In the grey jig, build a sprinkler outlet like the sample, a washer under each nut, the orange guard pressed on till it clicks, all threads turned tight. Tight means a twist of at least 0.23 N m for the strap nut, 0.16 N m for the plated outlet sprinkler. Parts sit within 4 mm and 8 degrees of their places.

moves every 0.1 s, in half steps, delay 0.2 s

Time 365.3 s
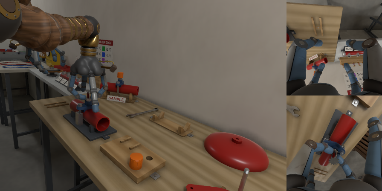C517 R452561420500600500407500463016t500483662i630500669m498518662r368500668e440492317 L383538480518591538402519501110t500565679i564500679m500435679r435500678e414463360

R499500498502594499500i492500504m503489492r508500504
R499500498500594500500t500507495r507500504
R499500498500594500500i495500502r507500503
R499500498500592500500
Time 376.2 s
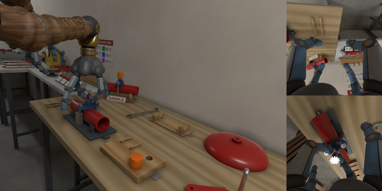C517 R451561421500600500585500448015t500483663i616500677m502518664r384500677e431493318 L383538480518591538402519501110t500565679i564500679m500435679r435500678e414463360

hold
R500504497500504500500
Rm495479484
hold
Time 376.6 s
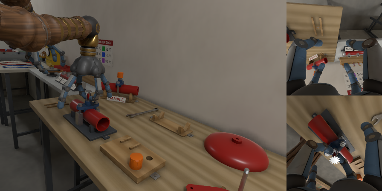C517 R451561421500600500578500437015t500483663i616500677m503518664r384500677e430493319 L383538480518591538402519501110t500565679i564500679m500435679r435500678e414463360

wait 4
Rt501514489m494479484
R500504497502510499500
R500504497502522499500
R502504499500526500500
R502504499500520500500t501514489m491479484
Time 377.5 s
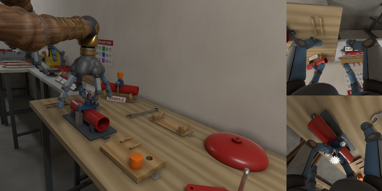C517 R451561421500600500575500434016t500483664i616500677m504518664r384500677e430493318 L383538480518591538402519501110t500565679i564500679m500435679r435500678e414463360

R502504499500512500500
R502504499500508500500
Rt501515488m488479483
hold
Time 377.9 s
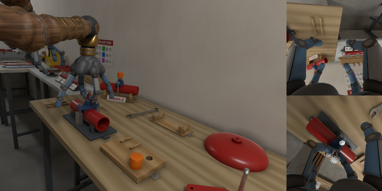C517 R451561421500600500567500426016t500482664i616500677m506518664r384500677e430493318 L383538480518591538402519501110t500565679i564500679m500435679r435500678e414463360

hold
Rt501515488m486479483
Rt501515488
Rt502515488
Rt501515488m485479483
Rt502515488
Rt502515488
Rt502515488m484479483
Rt502515488
Rt502515488
R499498498500500500500t502515488m483479483
Rt502515488
Rt502515488
Rt502515488
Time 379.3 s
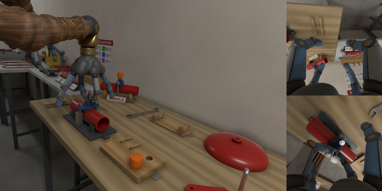C517 R451560421500600500568500427016t500482664i616500677m506518664r384500677e430493319 L383538480518591538402519501110t500565679i564500679m500435679r435500678e414463360

R499500498t501510492m490484489
R500502497500508500500t500502498m497496498
R502504499t500499500m500501500
Rt500498500m500502500
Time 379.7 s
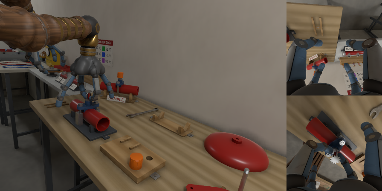C517 R451560421500600500568500426016t500482664i616500677m506518664r384500677e430493318 L383538480518591538402519501110t500565679i564500679m500435679r435500678e414463360

R500496497t500498500m500503500
R499476498t500497500m500504500
R499458498t500494500i509500496m498506500r491500496
R499448498t500490499i517500491m497510499r483500491
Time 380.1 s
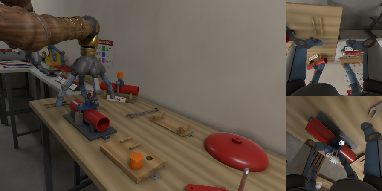C517 R451560421500600499566500425020t500480664i616500677m506520664r384500677e430493319 L383538480518591538402519501110t500565679i564500679m500435679r435500678e414463360

R498450497t500487501i517500490m496513501r483500490
R499464498t500491501i516500489m497510501r484500489
R499480498i514500489r486500490
R499488498i511500492m499502500r490500492
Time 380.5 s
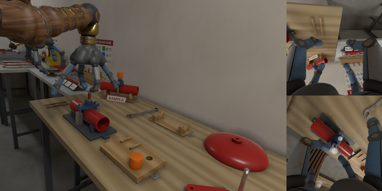C517 R451549421500600500566500425044t500468664i632500668m502532664r368500668e430493319 L383538480518591538402519501110t500565679i564500679m500435679r435500678e414463360

Ri507500495r494500495
R499498498r497500497
hold
hold
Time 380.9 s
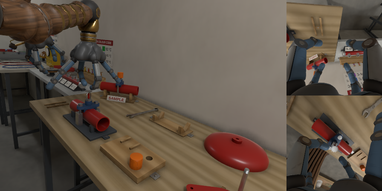C517 R451547421500600500566500425050t500465665i646500658m501535664r356500659e431493320 L383538480518591538402519501110t500565679i564500679m500435679r435500678e414463360

R509474486i501500499
R521452469500502500500r499500500
R544460442500510500500i502500498
R563476417500518500500
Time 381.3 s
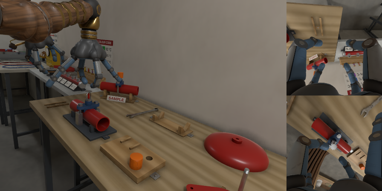C517 R453544419500600500566500424050t500465665i644500659m501535664r355500658e431493319 L383538480518591538402519501110t500565679i564500679m500435679r435500678e414463360

R573490402500524500500
R578496398499530498500
R579500399497532500500
R578500401497530500500
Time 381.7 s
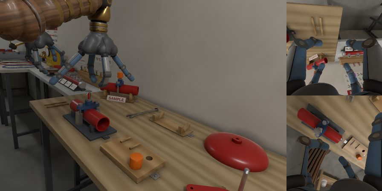C517 R467539401500600501554501416050t500465665i644500659m501535664r354500657e428495309 L383538480518591538402519501110t500565679i564500679m500435679r435500678e414463360

R577500399499530498500
R577500399499532498500
R575500400499532498500
R576504402499530498500
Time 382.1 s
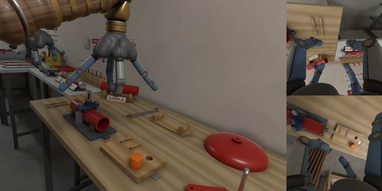C517 R485539378500600501532501405050t500465665i644500659m501535664r354500658e425497299 L384538480518591538402519501110t500565679i564500679m500435679r435500678e414463360

R571526408497530500500
R561554421497530500500
R538582451499524498500
R514600479500516497500
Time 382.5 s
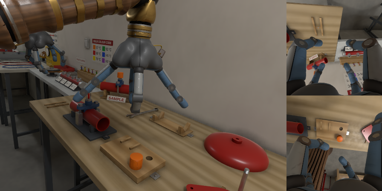C517 R502543357500600500508500400050t500465665i644500659m501535664r354500658e423497294 L383538480518591538402519501110t500565679i564500679m500435679r435500678e414463360

R499586496500508497500
R496560501
R496536501
R496520501
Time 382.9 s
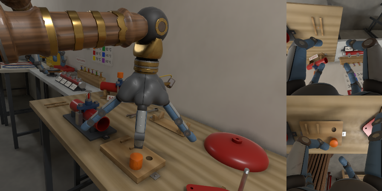C517 R505562353499600500498500400050t500465665i644500659m501535664r354500658e421497291 L384538480518591538402519501110t500565679i564500679m500435679r435500678e414463360

R497508502
R497502500
R497500500
hold
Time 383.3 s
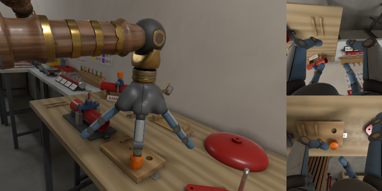C517 R505567353500600500498500400050t500465665i644500659m501535664r354500658e421497291 L384538480518591538402519501110t500565679i564500679m500435679r435500678e414463360

hold
hold
hold
R498498501
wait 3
R497516500
R498532501
